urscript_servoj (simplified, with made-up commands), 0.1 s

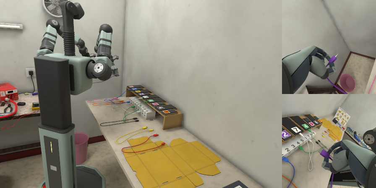R joints 148 -10 36 105 71 -65 118, 384 -166 273, 14 -15 -98, -71 -71 1, 5, tips 14 26 91, 17 50 92, 6 37 53, -8 36 47. L joints 150 15 34 117 40 0 23, 522 135 271, 7 -19 -98, -94 -34 0, 3, tips 16 -27 90, 16 -48 92, 6 -38 53, -8 -36 47. Torso joints 751. Base. Camera -927 -758 647, 91 26 -33, 30 -95 8
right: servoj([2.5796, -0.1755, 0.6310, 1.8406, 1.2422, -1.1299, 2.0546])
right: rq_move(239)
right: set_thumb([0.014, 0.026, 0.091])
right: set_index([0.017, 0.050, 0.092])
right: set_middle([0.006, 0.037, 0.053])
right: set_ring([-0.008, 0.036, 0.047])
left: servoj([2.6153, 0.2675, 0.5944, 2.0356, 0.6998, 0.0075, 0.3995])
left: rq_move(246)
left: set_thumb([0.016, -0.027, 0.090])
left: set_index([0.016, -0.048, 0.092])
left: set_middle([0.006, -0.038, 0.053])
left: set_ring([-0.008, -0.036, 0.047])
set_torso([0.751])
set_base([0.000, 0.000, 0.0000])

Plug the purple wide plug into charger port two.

right: rq_move(255)
right: set_thumb([0.018, 0.042, 0.083])
right: set_index([0.018, 0.034, 0.081])
right: set_ring([-0.008, 0.035, 0.048])
left: servoj([2.6061, 0.2678, 0.5971, 2.0482, 0.6860, 0.0255, 0.3881])
left: rq_move(255)
left: set_thumb([0.017, -0.034, 0.087])
left: set_index([0.017, -0.041, 0.088])
set_base([0.000, 0.000, -0.0002])
